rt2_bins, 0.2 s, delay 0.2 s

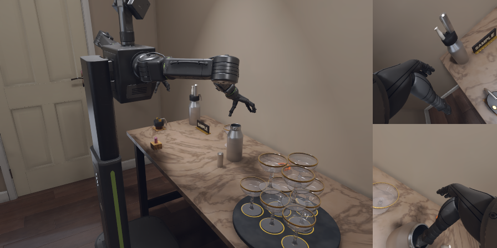R 522 -244 235, 7 -2 -100, 98 -19 7, 81, tips 13 -21 98, 17 97 101, 4 100 99, -11 101 96, -24 97 79. L 389 414 232, 0 0 -100, -100 0 0, 81, tips 13 10 103, 18 -89 104, 3 -90 105, -11 -90 102, -24 -88 86. Base. Camera -339 -1248 675, 45 82 -35, 87 -49 -2

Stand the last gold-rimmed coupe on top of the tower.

0 137 157 104 128 128 143 0 128 128 128 128 128 128 128 128 128 128 128 128 128 128 128 128 128 128 128 128 128 0 128 128 128 128 128 128 128 128 128 128 128 128 128 128 128 128 128 128
